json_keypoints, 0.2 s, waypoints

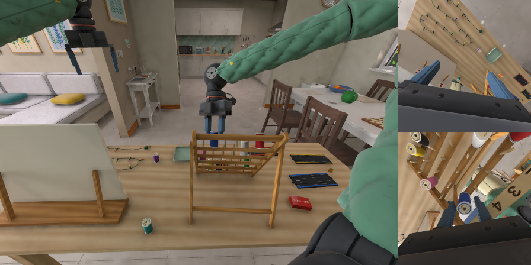R 502 -300 1083, -43 26 -87, -87 -36 32, 44. L 839 6 1277, 0 0 -100, 0 -100 0, 110. Base. Camera 142 -46 1372, 75 -40 -53, -47 -88 0
{"right": {"points": [552.9, -331.6, 1186.7, 529.7, -288.8, 1072.5, 473.8, -312.2, 1093.0]}, "left": {"points": [838.8, 5.4, 1396.7, 838.7, -59.3, 1276.6, 838.7, 70.7, 1276.9]}, "base": [0.0, 0.0, 0.000]}

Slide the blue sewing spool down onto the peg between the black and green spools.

{"right": {"points": [551.3, -331.1, 1185.1, 528.2, -288.3, 1070.8, 472.3, -311.6, 1091.3]}, "left": {"points": [839.1, 5.5, 1396.6, 838.9, -59.2, 1276.5, 838.8, 70.8, 1276.8]}}
